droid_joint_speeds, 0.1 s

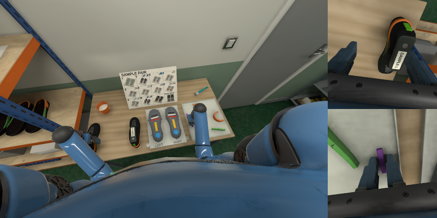R joints 13 -5 102 0 -97 -12, 401 -288 22, 0 0 -100, 1 100 0, 20. L joints 35 -6 125 0 -113 -35, 342 401 142, 9 6 -99, -1 100 6, 94. Torso joints 793. Base. Head -10 60. Camera 96 -12 852, 49 -9 -87, -18 -98 0

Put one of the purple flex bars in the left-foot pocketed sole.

[0.00, 0.01, -0.03, 0.00, 0.01, 0.00, 1.00, -0.01, 0.00, 0.00, 0.00, 0.00, 0.01, 0.00, 0.000, 0.000, 0.000, 0.00, 0.00, 0.00]
